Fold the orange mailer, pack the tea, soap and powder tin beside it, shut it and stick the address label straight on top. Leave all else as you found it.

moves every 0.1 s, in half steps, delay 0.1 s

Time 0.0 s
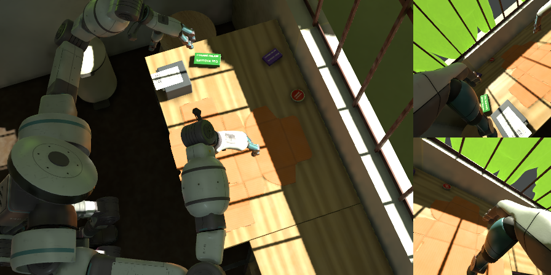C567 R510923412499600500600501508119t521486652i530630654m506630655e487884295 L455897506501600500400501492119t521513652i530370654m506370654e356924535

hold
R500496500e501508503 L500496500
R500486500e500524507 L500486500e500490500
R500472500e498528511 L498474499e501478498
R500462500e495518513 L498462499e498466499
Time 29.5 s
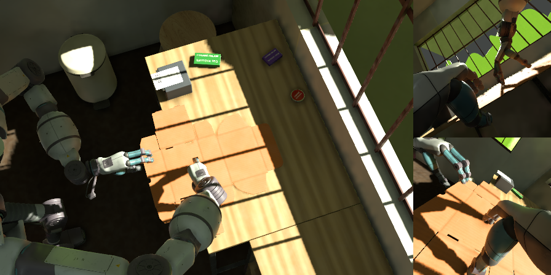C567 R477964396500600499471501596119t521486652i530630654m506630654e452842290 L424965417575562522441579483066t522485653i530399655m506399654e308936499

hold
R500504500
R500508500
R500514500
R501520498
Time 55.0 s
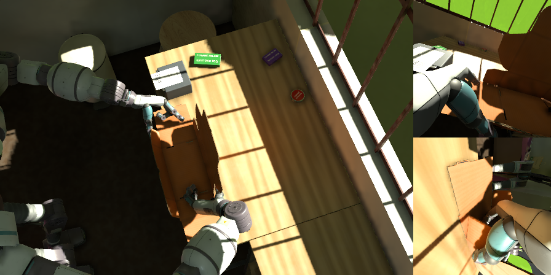C567 R484961391494551586406526478064t521516653i529601656m506600654e444883275 L447962456542564436417500445083t521514651i522376654m508446593e290929505

L568500510500502500500
Ri511517498 L565504508499506502500
L549504499499516502500t501498501
Rt499504500i511516499 L531502490500526500500t501492502i499502500e553448540
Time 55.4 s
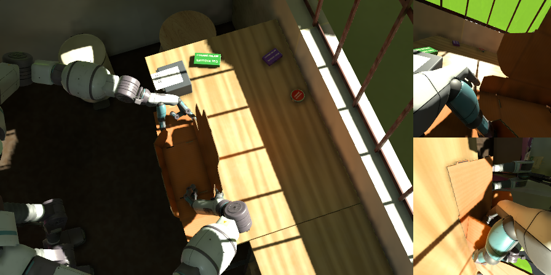C567 R484961391494551586406526478064t521516653i529601655m506600654e444883275 L460962457539564434414499449085t521516651i522375654m508446593e303930505

L513502489500528500500t501489503i500504501
L502502489500526500500t501483504i500509502m500500497
Ri511514500 L490504489500518500500t501479504i501514503m500501496
L482504492500510500500t500479503i500515502
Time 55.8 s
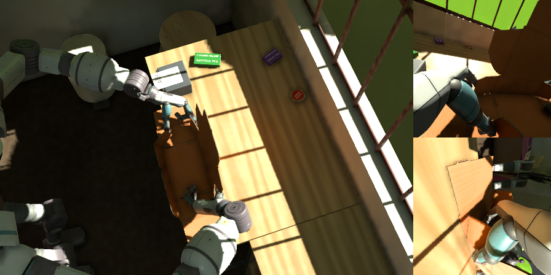C567 R484961391495551586406526479064t521516653i529601654m506600654e444883275 L461962454526564428406500466068t521504654i522386657m508446592e312920512

L479504492499506502500t500486502i500509501m500500496
Ri512514500 L479504492499506502500t500493500m500500496
Ri512513500 L479504492500508500500i500501500m500500496
L481504489500506500500t500501500m500500498
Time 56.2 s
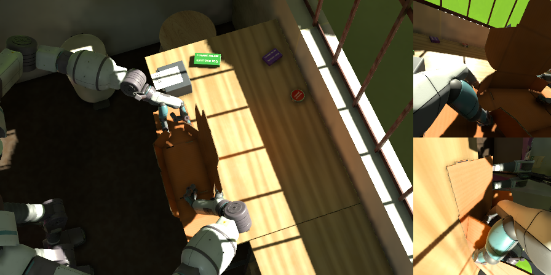C567 R484961391495551586406527479064t521516653i529601654m506600654e444883275 L456962452522564427404500471046t521487656i522395658m508446586e310918514

L493504473499504502500i500501500m500500501
L507504456t500501500i500501500m500500503
Ri511512500 L518502446
L520502442500500500500t501499500
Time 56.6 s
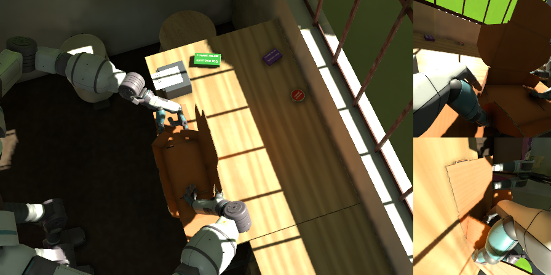C567 R484961392495551586406526479064t522516653i530601654m506600654e444883275 L455962446520564426404500473048t520489656i522395658m508446587e310918513

L520504442
Ri511512501 L521504440e526530476
L521504440t503500500
Ri511511501 L519502448i501500500
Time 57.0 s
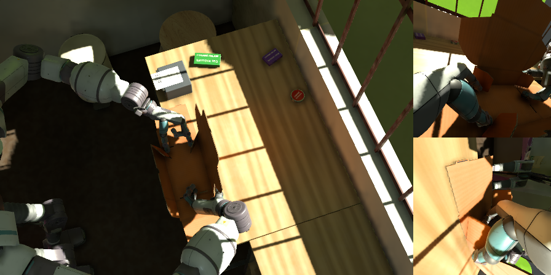C567 R484961391495551586406526479064t522516653i530601655m506600654e444883275 L458962434520564426404500473046t520487656i521395658m508446588e315924509

L513502470t502501500
L508504491
Rt498504499 Li500499500
hold
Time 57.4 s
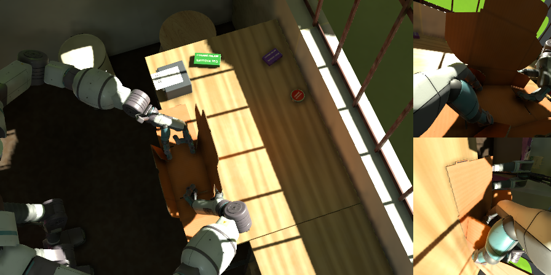C567 R483961391494551586406526478064t521516653i530600655m506600654e444883275 L460962429520564426404500473046t522488656i522396658m508446588e318928505

L500504507t500501500i500498500
L494504529t500502501
Rt498505500 L489504554t499517497i499483496m500499505
L486502568t499512497i499488497
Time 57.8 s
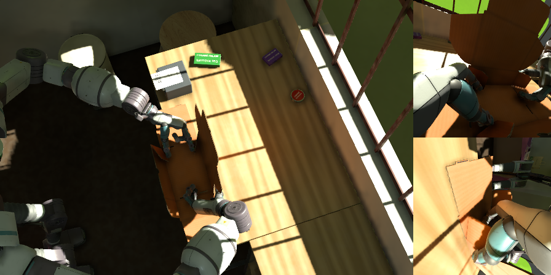C567 R483961391494551586406526478064t521516653i530600655m506600654e444883275 L458962432521564426404500473048t522489657i522394658m508446588e317927506

L483496573t499506497i499494497
L476488581t500497498i500504499
Ri511511500 L472480588t500492499i500509499
L470478591t500491500i500510500
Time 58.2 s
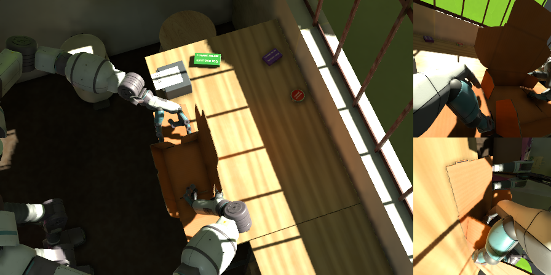C567 R483961391494551586406526478064t521516653i530600655m506600654e444883275 L453959449521564426404500473059t521496654i521388655m508445593e310918514

L473480582t500499500i500501500e463444532
L487488550t500485500i501513500m500500498
Lt500501500i500501500m500501500
Lt500498500i500503500
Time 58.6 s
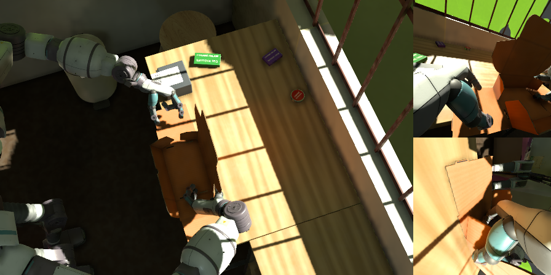C567 R483961391494551586406526478064t521516653i530600655m506600654e444883275 L448955462521564426404500473044t521486654i522398655m508445592e302907520

Lt500502500i499498500m500500501
hold
Rt498505499
R497534498
hold
R494534499i510511500
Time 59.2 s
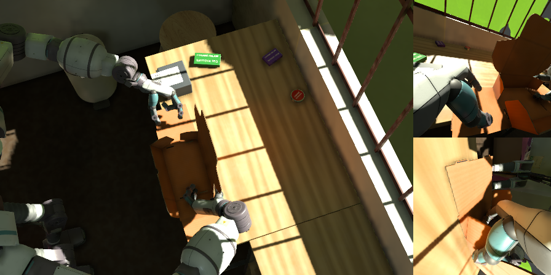C567 R483961391494551586406526478064t521516653i530600655m506600654e444883275 L448955462521564426404500473044t521487654i521398655m508446593e302907520

Rt498505500
R497534498i510512500
Rt499506500
Ri510513500
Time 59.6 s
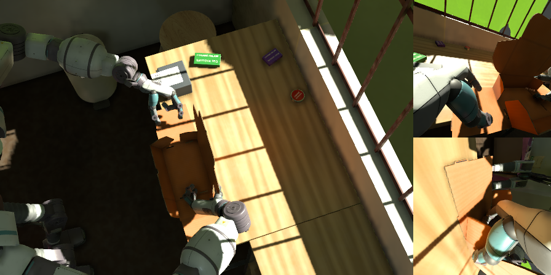C567 R483961391495551586406527479063t521516653i530599654m506600654e443883274 L448955462521564426404500473044t521487654i521398655m508446593e302907520

hold
Ri510513500
L498506503502502497500
Ri510513500 L476514514514506480500
L455520522522510466500
Ri510513500 L450522522524512463500
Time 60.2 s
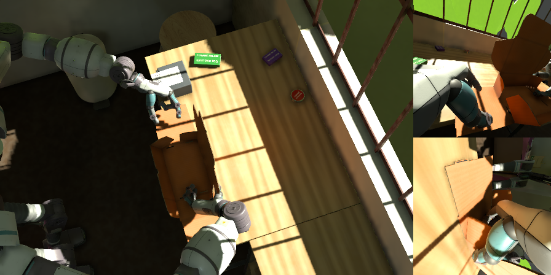C567 R483961391495550586406527479063t521516653i530599654m506600654e443883274 L445957464525567430403511476044t521486654i521398655m508446593e299907520

L457520521522510466500
Ri510514501 L461522519521510468500e436536472
L462522517521510468500e431558455
Rt499505500 L461522519519510467500e430576438
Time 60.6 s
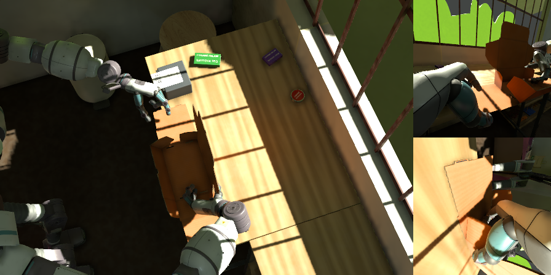C567 R483961391495550586406527479063t521516653i530599654m506600654e443883274 L436960469537571440408538488044t521486654i521398655m508446593e285909518

L457524521521510464500e424598412
L451526525526510460500
Rt499505500 L445530526528512456500
Ri510515500 L444530528529514454500
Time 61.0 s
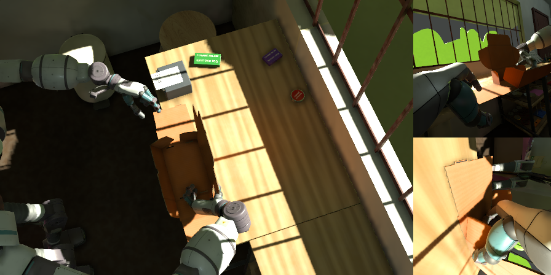C567 R483961391495550586406527479063t521516653i530599655m506600654e443883274 L426964474553569450422562503044t521486654i521398655m508446593e270928501

L450534526529512454500
L456538523528512456500
L469554514521510468500
L486574508512506484500
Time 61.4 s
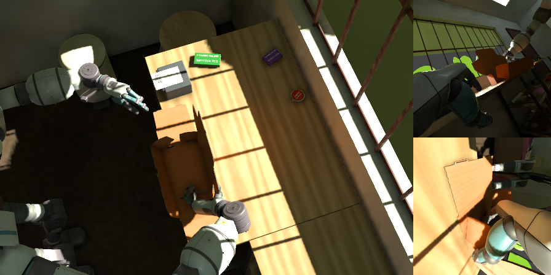C567 R483961391495550586406527479063t521516653i530599655m506600654e443883274 L415971480570559459446581525044t521486654i521398655m508446593e264948474

L505582499
L522576490
Ri510516500 L533554482
Rt499504500 L540526479
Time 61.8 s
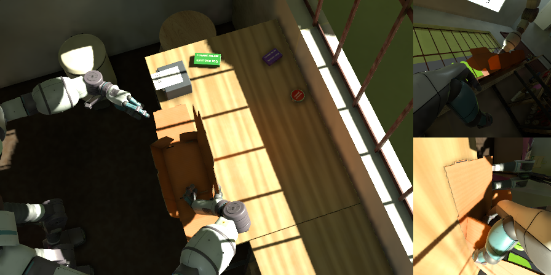C567 R483961391495551586406527479063t521516653i530599655m506600654e443883274 L416986480572557460450582528044t521486654i521398655m508446593e270955464

L545508478
L548504477
L536502482
L518502492
